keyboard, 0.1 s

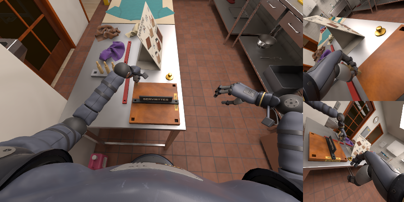R 331 502 306, -31 91 29, -68 -42 60, 34, tips 15 22 125, 24 71 126, 6 72 125, -10 40 66, -21 39 60. L -89 602 502, 1 100 3, -26 4 -96, 1, tips 15 -38 123, 21 -45 120, 4 -62 126, -10 -43 56, -22 -42 51. Base. Head 5 60. Camera 676, 0 86 50, 100 0 0

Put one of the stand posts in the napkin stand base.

L> r2 x1 thumb 0 3 2 index 0 -2 1 middle 0 -2 1
